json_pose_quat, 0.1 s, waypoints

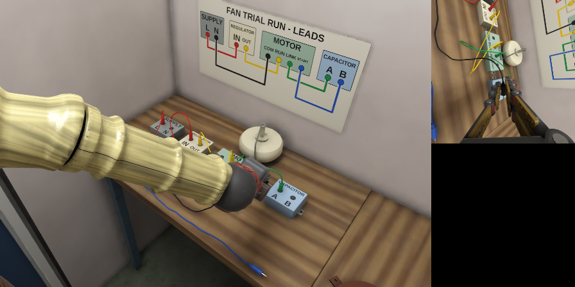R 732 -108 988, 68 31 -66, 70 -1 71, 10. Base. Camera 264 -442 1597, 52 54 -66, 73 -69 1
{"arm": {"position": [0.732, -0.108, 0.988], "rotation": [0.168, 0.606, 0.682, 0.374], "gripper": 0.010}, "base": [0.000, 0.000, 0.000]}

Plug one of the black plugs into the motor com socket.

{"arm": {"position": [0.763, -0.034, 1.014], "rotation": [0.129, 0.615, 0.514, 0.584], "gripper": 0.000}}
